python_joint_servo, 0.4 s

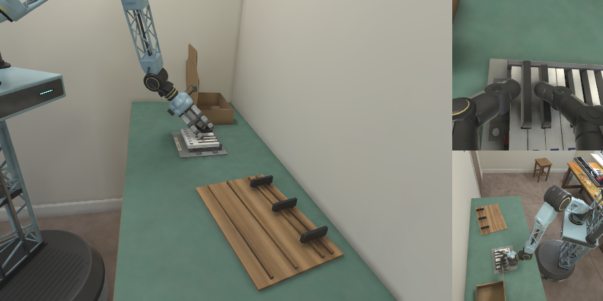R joints -47 49 6 114 48 -35 58, 600 521 68, 66 23 -71, 44 -89 12, 16, tips 0 -21 175, 30 101 174, 0 18 177, -30 99 174. Torso joints 579. Base. Camera 879 -593 555, -12 87 -47, 98 18 10
arm.servo_j([-0.817, 0.860, 0.109, 1.996, 0.841, -0.609, 1.011])
arm.gripper.move(0.016)
arm.move_thumb(0.000, -0.021, 0.175)
arm.move_index(0.030, 0.101, 0.174)
arm.move_middle(0.000, 0.018, 0.177)
arm.move_ring(-0.030, 0.099, 0.174)
torso.move(0.579)
base.move(0.000, 0.000, 0.000)

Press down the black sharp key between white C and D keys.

arm.servo_j([-0.820, 0.866, 0.116, 2.028, 0.750, -0.715, 1.051])
arm.move_thumb(0.000, -0.021, 0.176)
arm.move_index(0.030, 0.124, 0.158)
arm.move_middle(0.000, 0.019, 0.178)
arm.move_ring(-0.030, 0.123, 0.158)
